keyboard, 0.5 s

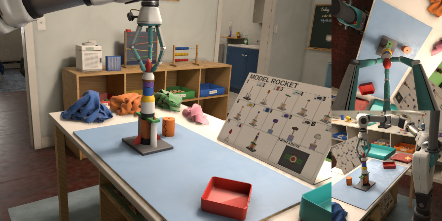R -54 163 1091, 0 100 1, 89 0 46, 20, tips 0 -16 198, 15 8 199, -13 8 199. Camera 456, 1 27 96, 100 -4 0

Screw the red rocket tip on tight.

> e60 x15
